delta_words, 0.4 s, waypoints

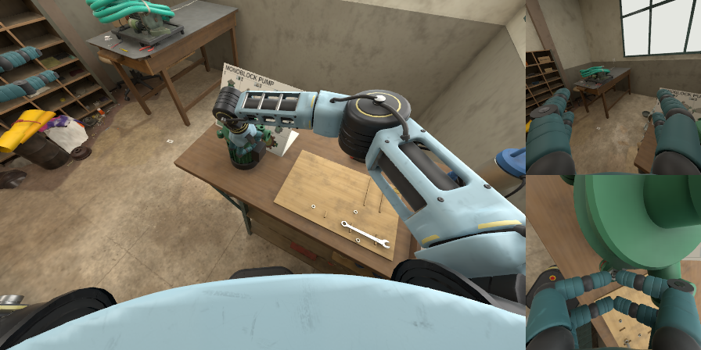R -50 482 429, 14 95 27, 72 -29 64, 4, tips 19 -10 109, 19 10 110, -19 7 109, -19 -7 109. L -455 148 320, -12 7 99, 98 14 11, 112, tips 19 66 131, 19 -66 131, -19 -66 131, -19 66 131. Base. Camera 676, 0 84 53, 100 0 0

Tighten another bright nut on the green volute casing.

R left 5 down 2 near 3 tipaway 3 cw 17 tipleft 5 close 4t500515485i500476472m500479475r500521476 L right 0i500500500m500500500 B500500500
